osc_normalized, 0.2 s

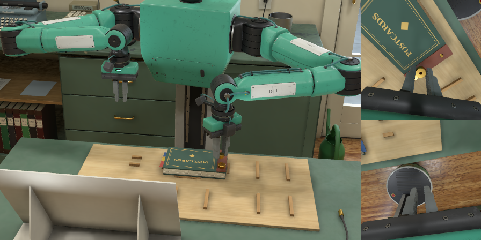R 381 -141 154, -1 0 -100, 18 -98 0, 15. L 493 223 72, 1 0 -100, -77 64 -1, 21. Base. Camera 1910 501 915, -86 -25 -45, -28 96 2

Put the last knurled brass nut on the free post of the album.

[0.000, 0.000, 0.000, 0.000, 0.000, 0.000, 0.72, -0.153, -0.007, -0.004, -0.010, 0.012, 0.513, 1.00, 0.000, 0.000, 0.000]
